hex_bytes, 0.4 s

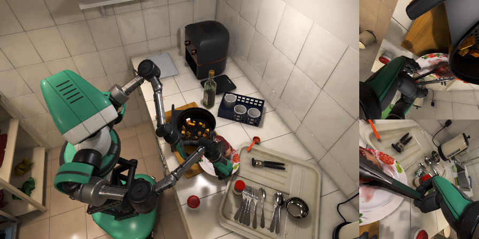R 159 1008 479, -17 98 -13, 96 13 -24, 7, tips 15 34 123, 25 57 125, 6 55 124, -10 43 56, -22 42 51. L 65 983 597, 98 21 3, 18 -87 45, 62, tips 15 -8 124, 21 -85 126, 4 -85 125, -12 -86 122, -27 -88 109. Base. Camera 1123, -3 77 63, 100 4 0

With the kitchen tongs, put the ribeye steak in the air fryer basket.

800800800800800800FFF80080080080080080080080080080080080080080080076271780F7E9580A325B1800800800800800800800800800800800800800800800800800800
